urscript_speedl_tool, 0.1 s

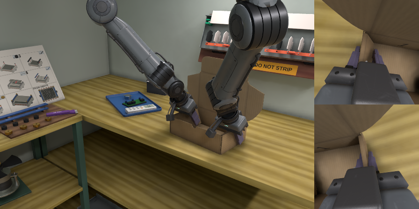R 287 488 952, 39 84 38, 69 1 -73, 13. L 141 483 1114, 42 81 41, 69 0 -72, 40. Base. Camera 512, 0 35 94, 100 0 0

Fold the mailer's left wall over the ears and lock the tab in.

speedl(in_tool([0.000, 0.000, 0.000, 0.00, 0.00, 0.00]), a=5) # right
rq_move(232) # right
speedl(in_tool([0.006, 0.000, -0.008, 0.00, 0.00, 0.00]), a=5) # left
rq_move(173) # left
set_base([0.000, 0.000, 0.00])
